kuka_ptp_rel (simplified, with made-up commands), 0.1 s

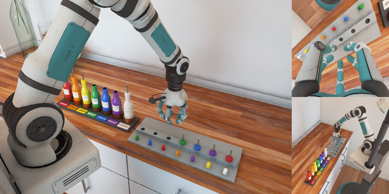R joints 4 31 111 1 38 -23, 556 -35 147, -1 1 -100, 95 32 0, 41, tips 0 -28 146, 27 -9 146, 16 23 146, -17 23 146, -27 -9 146. Torso joints 861. Base. Camera -40 -514 774, 56 60 -57, 73 -69 -1

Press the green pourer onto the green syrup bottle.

PTP_REL {A1 1.55, A2 1.85, A3 -1.29, A4 0.00, A5 -0.57, A6 -1.55}
GRIP(41.4)
